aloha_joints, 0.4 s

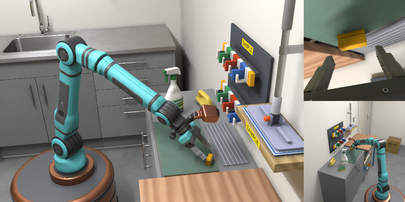R joints 41 11 104 25 22 -32, 713 -526 866, 63 -35 -70, 49 87 0, 72. Base. Camera 385 -1684 1730, 9 88 -46, 99 -12 -5
[0.721, 0.197, 1.807, 0.435, 0.377, -0.553, 0.65, 0.000, 0.000, 0.000]

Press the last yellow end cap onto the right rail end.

[0.719, 0.233, 1.825, 0.513, 0.325, -0.644, 0.65, 0.000, 0.000, 0.000]
